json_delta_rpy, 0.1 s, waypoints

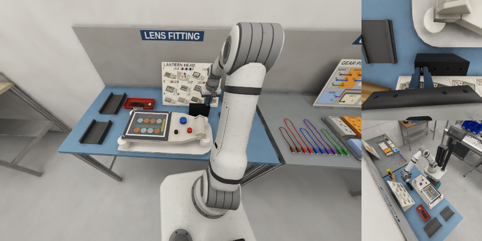R 557 -121 92, 1 0 -100, 11 99 0, 8. Base. Head -8 51. Camera -1 139 641, 62 -9 -78, -14 -99 0

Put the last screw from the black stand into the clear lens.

{"arm": {"position": {"x": -0.6, "y": 1.1, "z": 12.2}, "grip": 0.00}, "base": {"forward": 0.5, "left": 0.1, "turn_left": 0.0}, "head": {"pan": 0.7, "tilt": -0.2}}
